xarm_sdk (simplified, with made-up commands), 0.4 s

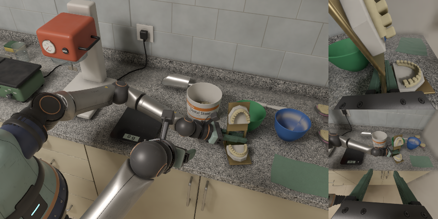R 486 200 255, 7 74 -66, 100 -9 0, 61. L 650 508 31, 88 36 -32, 38 -93 0, 10. Camera 602 -279 829, -23 71 -67, 95 31 0
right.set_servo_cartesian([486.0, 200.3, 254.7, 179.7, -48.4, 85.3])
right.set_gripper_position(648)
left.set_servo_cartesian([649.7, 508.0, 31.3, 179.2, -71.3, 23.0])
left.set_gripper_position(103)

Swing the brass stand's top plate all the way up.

right.set_servo_cartesian([485.5, 199.9, 255.1, 179.8, -48.5, 85.2])
left.set_servo_cartesian([648.9, 507.4, 24.6, 179.1, -71.4, 23.0])
left.set_gripper_position(210)
